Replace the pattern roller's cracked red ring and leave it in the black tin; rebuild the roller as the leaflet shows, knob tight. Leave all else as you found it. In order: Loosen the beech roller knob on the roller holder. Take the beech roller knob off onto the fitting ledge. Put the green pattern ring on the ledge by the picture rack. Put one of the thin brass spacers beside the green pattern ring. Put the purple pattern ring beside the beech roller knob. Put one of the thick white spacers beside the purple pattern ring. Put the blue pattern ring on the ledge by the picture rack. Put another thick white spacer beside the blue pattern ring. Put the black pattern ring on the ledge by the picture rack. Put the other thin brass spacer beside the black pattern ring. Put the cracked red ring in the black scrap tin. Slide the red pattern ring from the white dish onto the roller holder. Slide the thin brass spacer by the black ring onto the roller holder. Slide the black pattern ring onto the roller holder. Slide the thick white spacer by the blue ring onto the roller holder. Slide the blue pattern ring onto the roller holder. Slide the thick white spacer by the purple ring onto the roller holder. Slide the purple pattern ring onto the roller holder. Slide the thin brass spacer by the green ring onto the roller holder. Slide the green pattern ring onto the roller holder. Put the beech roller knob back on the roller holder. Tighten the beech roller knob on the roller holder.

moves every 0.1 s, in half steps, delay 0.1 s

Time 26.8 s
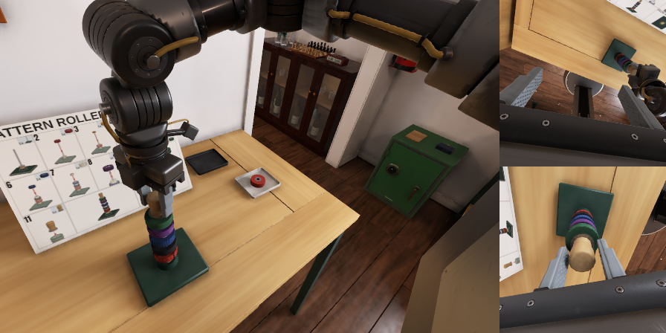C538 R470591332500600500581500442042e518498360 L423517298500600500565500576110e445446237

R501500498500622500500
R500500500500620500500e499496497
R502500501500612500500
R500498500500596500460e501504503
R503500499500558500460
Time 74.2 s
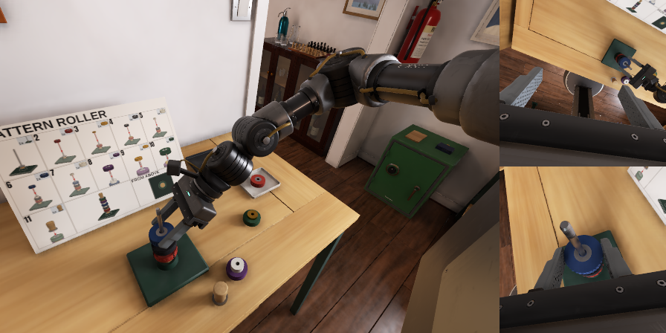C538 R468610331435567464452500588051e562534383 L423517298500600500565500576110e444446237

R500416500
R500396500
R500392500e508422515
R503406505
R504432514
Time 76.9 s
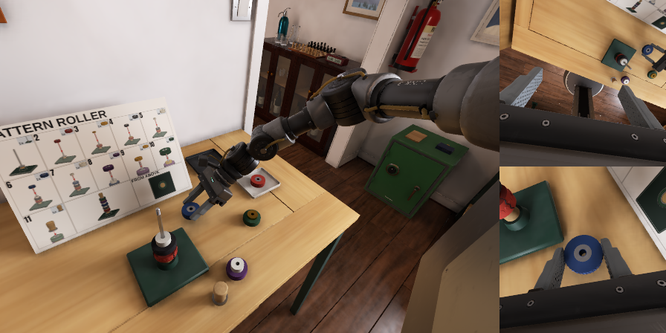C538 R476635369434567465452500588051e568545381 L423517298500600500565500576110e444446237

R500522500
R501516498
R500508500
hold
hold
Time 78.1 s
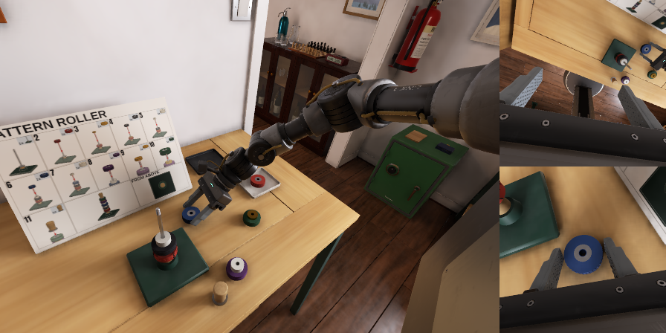C538 R476640369435567465452500588061e566548379 L423517298500600500565500576110e444446237

R502492501
R504480501
R507462498
R510442491
R509430467500498500491
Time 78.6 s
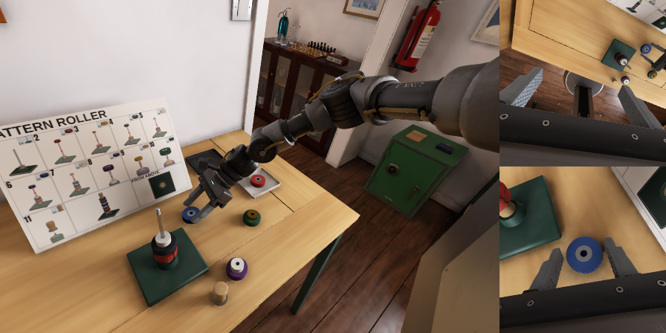C538 R477635368435567465452500588060e569544382 L423517298500600500565500576110e444446237

R508430439
R506436413
R504438402
R502440401
R502444408
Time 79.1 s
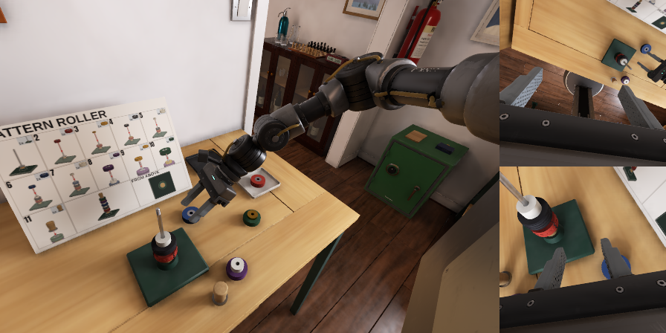C538 R478619351435567465452500588051e574536385 L423517298500600500565500576110e444446237

R502456425e492484504
R503470448e493490502
R501484471e495490503
R500492487
hold
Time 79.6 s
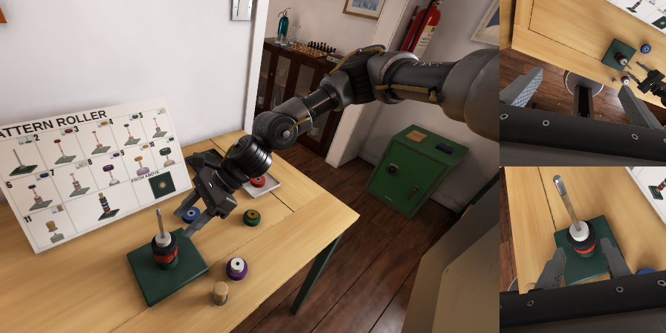C538 R478611337435567465452500588051e573533386 L423517298500600500565500576110e444446237

hold
hold
R493504496
R484510490
R470518482
R460522476
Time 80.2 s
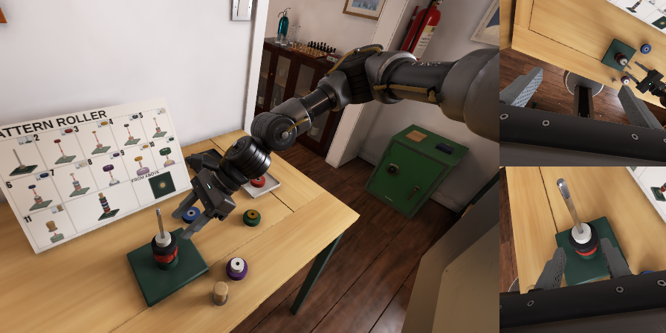C538 R477611336435567464452500588051e571534385 L423517298500600500565500576110e444446237

R460520476
R466514482
R479510489
R490504492499500502460
R497502497499500502460
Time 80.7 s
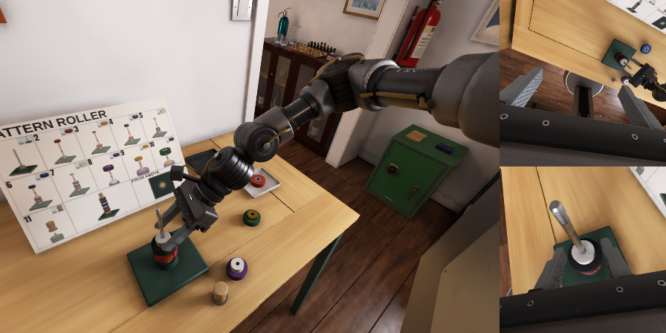C538 R468616331435567464452500588051e562538382 L423517298500600500565500576110e444446237

R498502499500500500460
R498500499500500500460
R498500499500500500469
hold
R500500500
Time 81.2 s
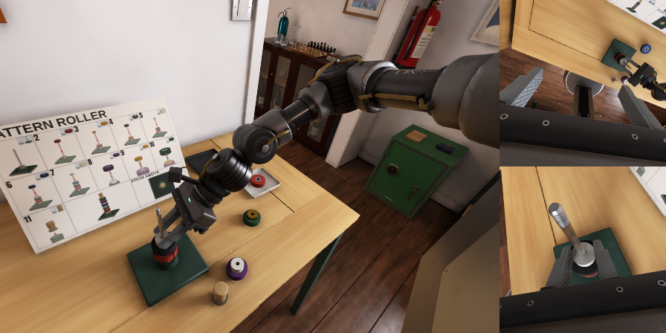C538 R468616331435567464452500588031e562539382 L423517298500600500565500576110e444446237

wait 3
R500488500
R500470500
R500442500
R501416498
R500394500e506426519
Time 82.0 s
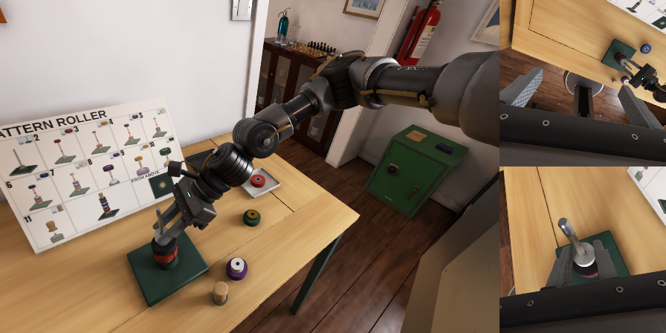C538 R468611331435567464452500588031e563536383 L423517298500600500565500576110e444446237

R500388500
R500396500
R501416504
R503450516
R506484532
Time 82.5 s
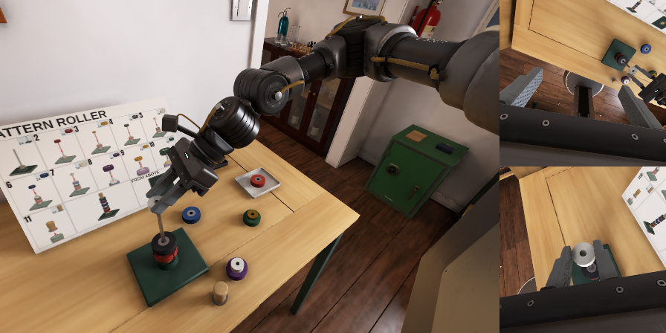C538 R468586331435567464452500588031e564519387 L423517298500600500565500576110e444446237

R510524552
R513552568
R516576577
R516586577e522538499
R515594573e514540496
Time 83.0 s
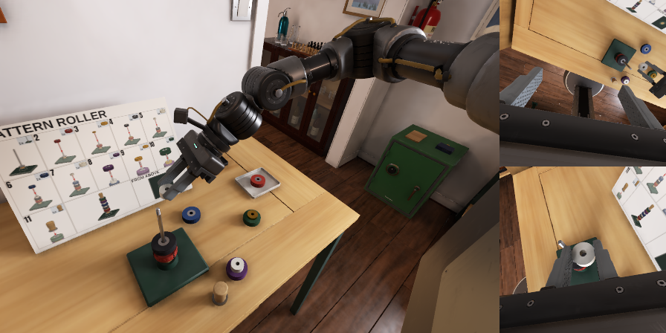C538 R471592344435567464451500587031e571522388 L423517298500600500565500576110e444446237

R513598568
R513602561
R512602559
R511596554
R509586547
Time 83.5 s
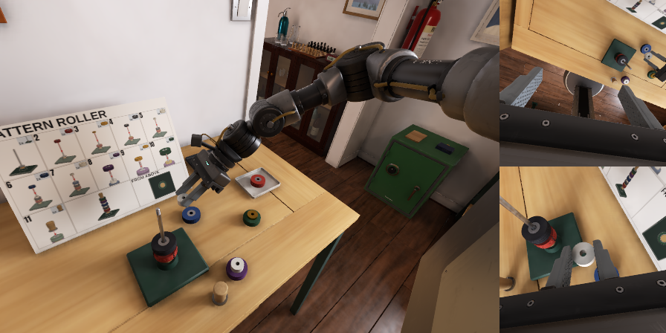C538 R474616361435567463451500587031e572534386 L423517298500600500565500576110e444446237

R507564536
R505540523
R502518511
R501508503
hold
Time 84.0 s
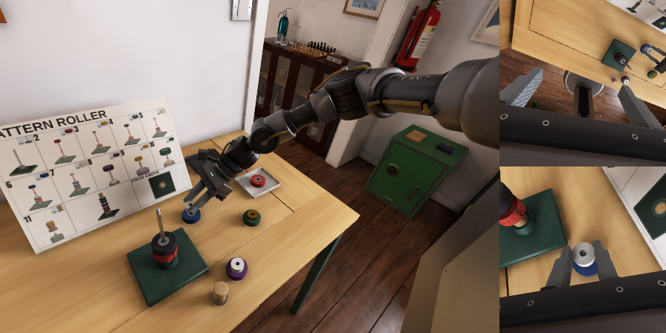C538 R476630369435567464452500587031e569542382 L423517298500600500565500576110e444446237

hold
R500498500
hold
hold
R500498500
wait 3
R500506500
R500514500
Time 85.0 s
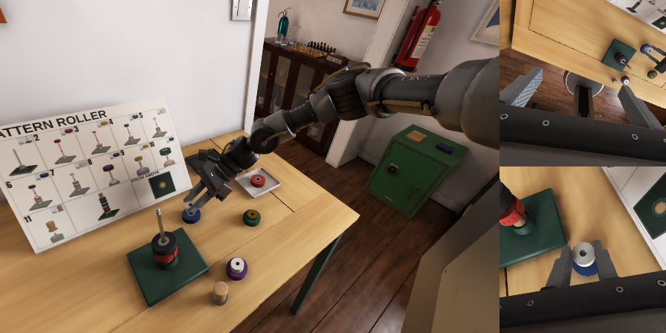C538 R476630369435567464452500588031e569542382 L423517298500600500565500576110e444446237

R501522498
R503522499
R503518499
hold
R500504500
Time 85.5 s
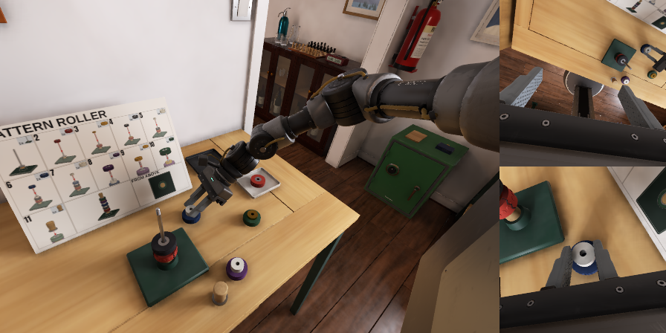C538 R476635369435567464452500587031e568545381 L423517298500600500565500576110e444446237

hold
R500500500
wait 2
R500500500500502500510
R500500500500502500509
R501500498500500500500
hold
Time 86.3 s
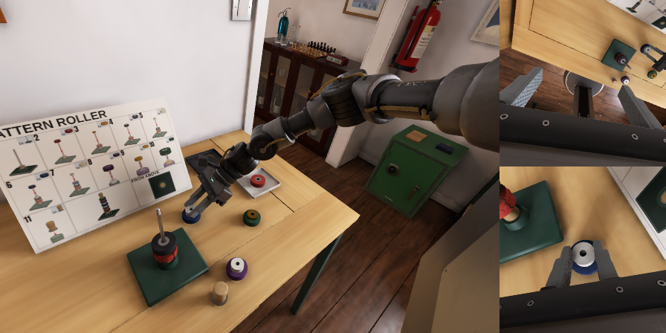C538 R476635369435567464452500588031e568546381 L423517298500600500565500576110e444446237

hold
hold
R500492500500500500529
R504482501
R506464500
R509448492
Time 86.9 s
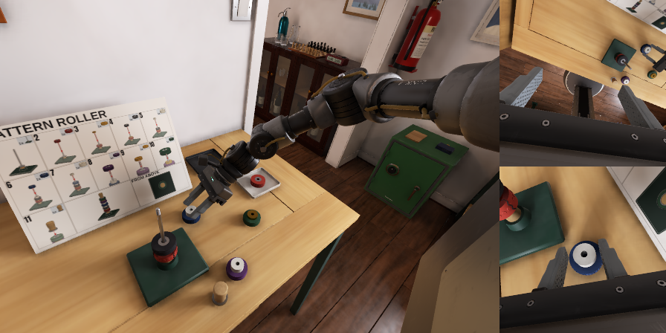C538 R476634368435567464452500588052e569545381 L423517298500600500565500576110e444446237

R510442472
R508450446
R505460417e514476509
R502462399
R503464398
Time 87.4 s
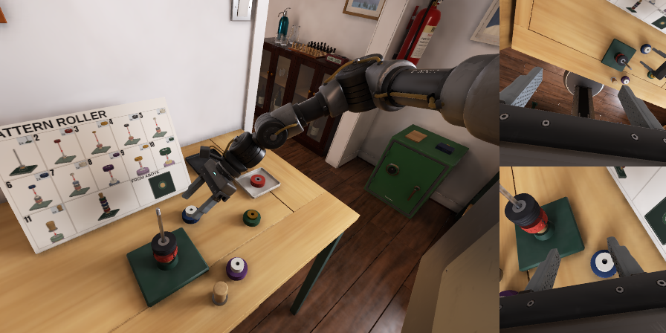C538 R478622359435567464452500588069e574537385 L423517298500600500565500576110e444446237

R505468405
R503474423
R501484448
R500490470
R501496485
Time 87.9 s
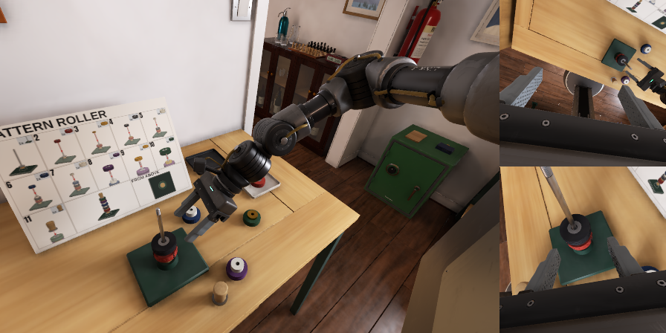C538 R478615338435567465452500588069e573536385 L423517298500600500565500576110e444446237

hold
hold
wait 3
R498502499
hold
hold
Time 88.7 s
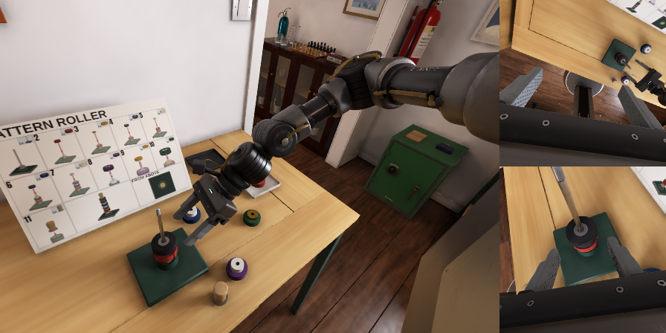C538 R478615337435567464452500588069e573537385 L423517298500600500565500576110e444446237

hold
R495504496
R486508491
R470516482
R459522478
R460522476
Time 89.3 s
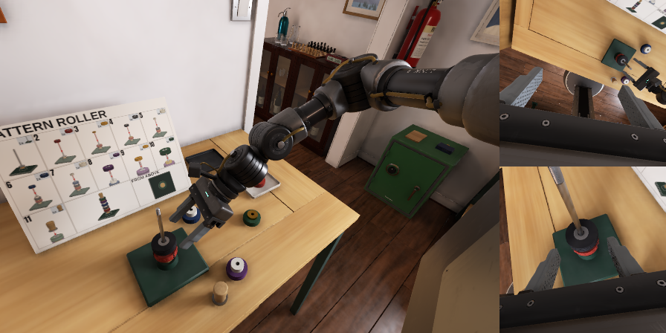C538 R475616335435567464452500588069e570538384 L423517298500600500565500576110e444446237

R467516480
R479508489
R489504494500500500460
R496502499500500500460
R499500497500500500460
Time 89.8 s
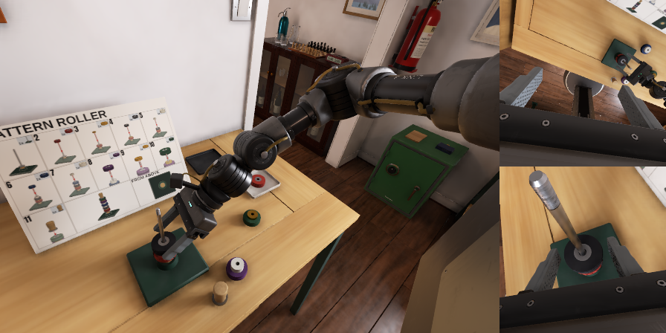C538 R468620331435567464452500588069e562542381 L423517298500600500565500576110e444446237

R499500497500500500460
R498500499500500500460
R500500500500500500490
R500500500500500500490
R500500500500500500490
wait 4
R500488500
R500472500
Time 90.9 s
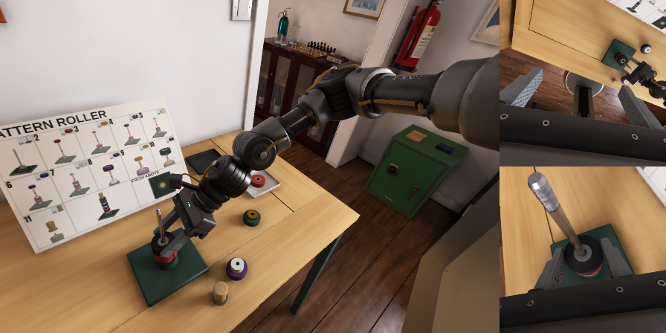C538 R468620331435567464452500588051e562542381 L423517298500600500565500576110e444446237

R500444500e501456515
R500420500e502444518
R501398498e504434518
R500388500e510426520
R500386500
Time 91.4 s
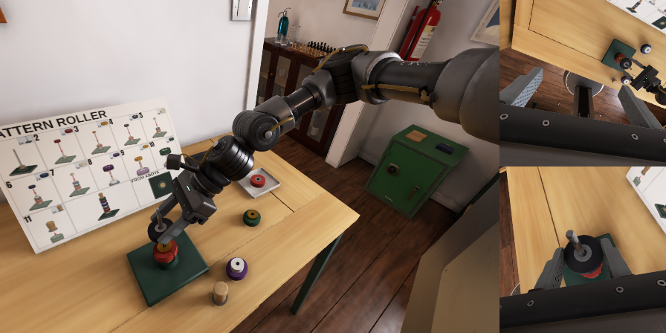C538 R468602331435567464452500588051e563528385 L423517298500600500565500576110e444446237

R502390501
R509408505
R518434510
R528474516
R537508521
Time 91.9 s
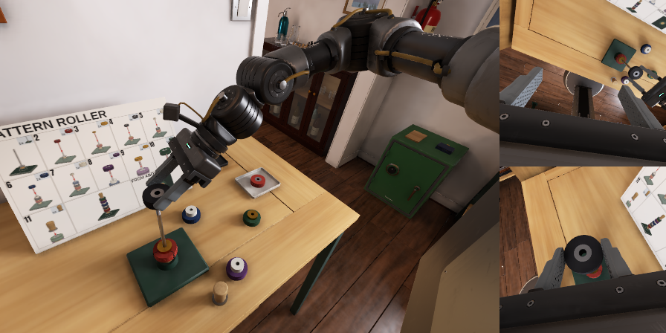C538 R469582332435567464452500588051e567517387 L423517298500600500565500576110e445446237

R542548527500500500500
R541578529e542544501
R541598529e539554498
R539604528e534558494
R537606527e530558493
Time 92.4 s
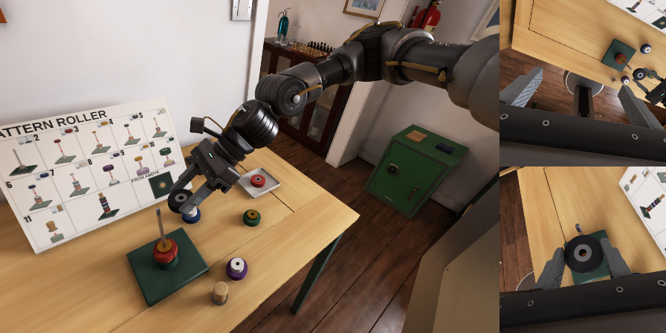C538 R479594338435567464452500588051e577523388 L423517298500600500565500576110e444446237

R537608527e525560489
R537606527e521556488
R535606527e517554487
R533598526e511550485
R531590521e510548484
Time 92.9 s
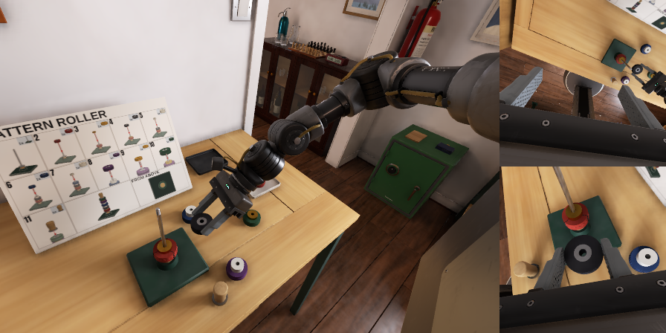C538 R489623345435567464452500588051e583540385 L423517298500600500565500576110e444446237

R522564516e506536487
R514540509e503522492
R506516506e499508497
R504506501
hold
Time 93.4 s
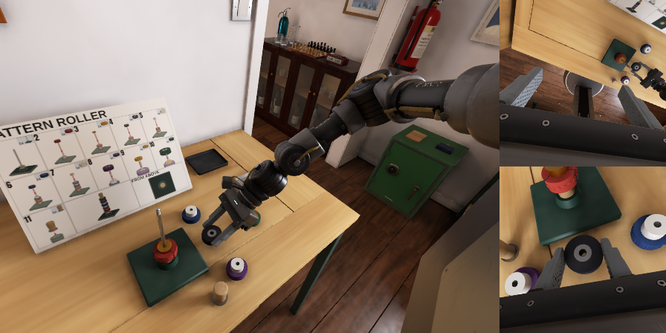C538 R493635348435567464452500588051e584545383 L423517298500600500565500576110e444446237

hold
hold
R500508500
R500516500
R500520500
R500520500
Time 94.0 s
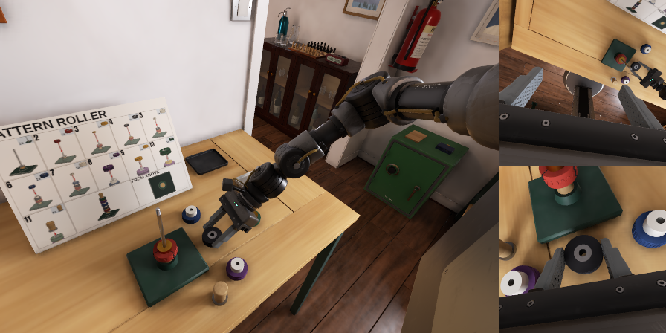C538 R493637348435567464452500588051e583546383 L423517298500600500565500576110e444446237

R500516500
R500510500
hold
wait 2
R500500500500500500510
R500500500500500500509
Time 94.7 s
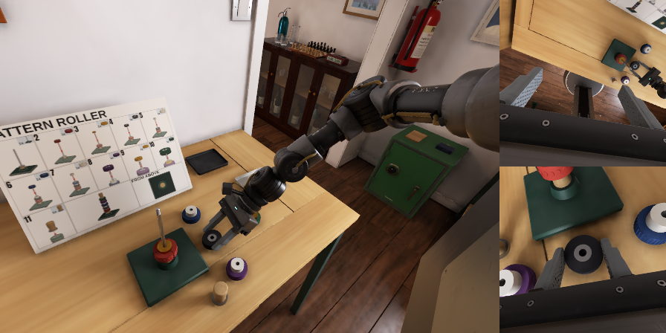C538 R493640348435567464452500588051e582548382 L423517298500600500565500576110e444446237

hold
hold
R502494501
R504482501
R502462501
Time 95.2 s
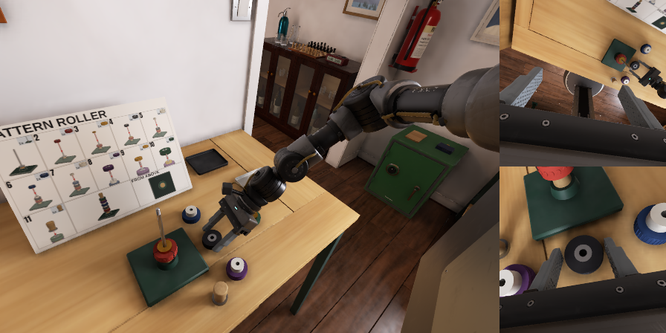C538 R493640348435567464452500588060e583548382 L423517298500600500565500576110e444446237

R499444497
R482434483500500500491
R458434467
R440440452
R437446449
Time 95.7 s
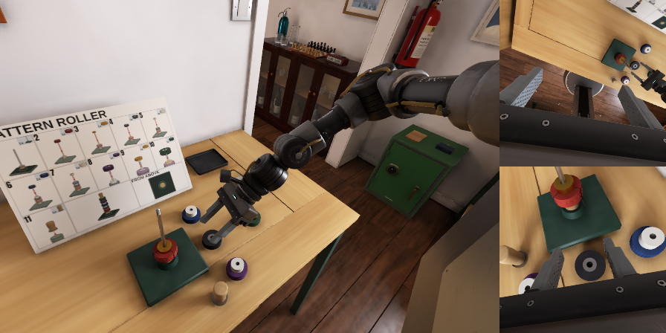C538 R489625345435567464452500588051e581541384 L423517298500600500565500576110e444446237

R445456456e448484499
R462470470
R479484482
hold
R499496497
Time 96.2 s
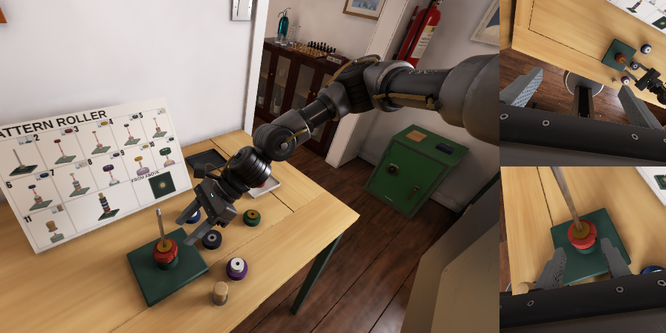C538 R478617337435567464452500588051e573538384 L423517298500600500565500576110e444446237

hold
hold
hold
R493504496
R484510490
R470518482
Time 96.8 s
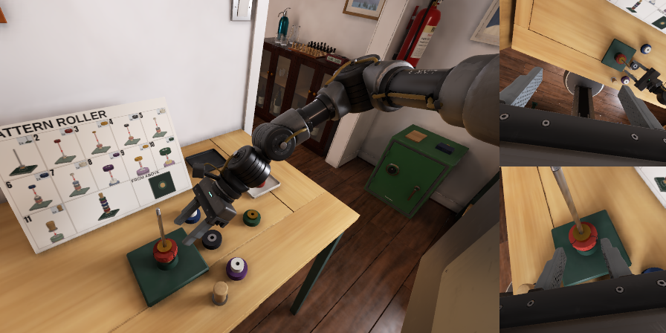C538 R478617336435567464452500588051e572538384 L423517298500600500565500576110e444446237

R459524478
R459522478
R467516480
R479508487
R490504492500500500460
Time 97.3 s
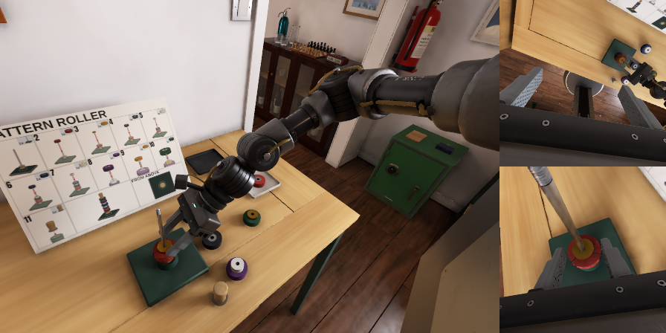C538 R469622332435567464452500588051e563543381 L423518298500600500565500576110e444446237

R496502499500500500460
R498500499500500500460
R498500499500500500463
hold
hold
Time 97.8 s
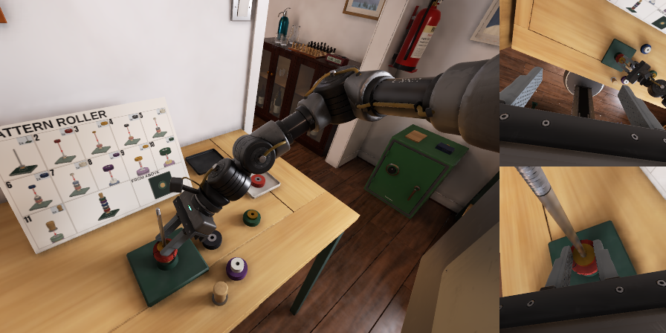C538 R468623331435567464452500588031e562544380 L423517298500600500565500576110e444446237

hold
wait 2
R500486500
R500468500
R500438500
R501414498
